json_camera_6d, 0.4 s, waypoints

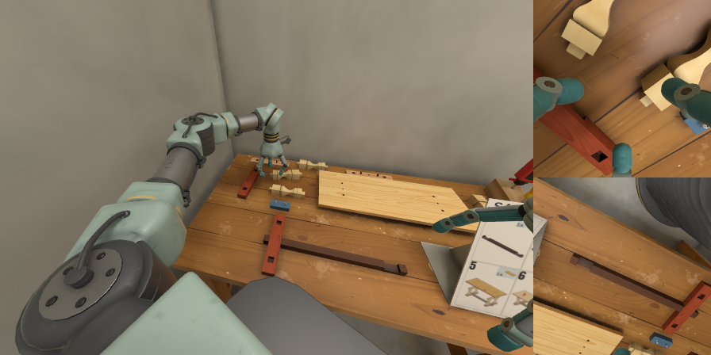R 307 131 229, 0 76 64, -96 -17 21, 142, tips 0 -82 147, 71 41 147, -71 41 147. L 21 -33 781, 2 76 65, 91 25 -33, 69, tips 0 43 147, 37 -21 146, -37 -21 147. Base. Head 37 40. Camera 574, 0 -76 -65
{"right": {"position": [0.307, 0.131, 0.229], "rotation": [-0.272, 0.621, -0.735, -0.962, -0.174, 0.209], "gripper": 0.142, "thumb": [0.000, -0.082, 0.147], "index": [0.071, 0.041, 0.147], "middle": [-0.071, 0.041, 0.147]}, "left": {"position": [0.021, -0.033, 0.781], "rotation": [0.413, -0.595, 0.690, 0.911, 0.252, -0.327], "gripper": 0.069, "thumb": [0.000, 0.043, 0.147], "index": [0.037, -0.021, 0.146], "middle": [-0.037, -0.021, 0.147]}, "base": [0.000, 0.000, 0.000], "head": [0.653, 0.698]}

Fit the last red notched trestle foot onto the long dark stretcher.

{"right": {"position": [0.307, 0.131, 0.229], "rotation": [-0.272, 0.622, -0.734, -0.962, -0.175, 0.209], "gripper": 0.142, "thumb": [0.000, -0.082, 0.147], "index": [0.071, 0.041, 0.147], "middle": [-0.071, 0.041, 0.147]}, "left": {"position": [-0.075, -0.061, 0.834], "rotation": [0.307, -0.615, 0.726, 0.952, 0.194, -0.238], "gripper": 0.070, "thumb": [0.000, 0.043, 0.147], "index": [0.037, -0.021, 0.146], "middle": [-0.038, -0.022, 0.147]}, "base": [0.000, 0.000, 0.000], "head": [0.652, 0.698]}
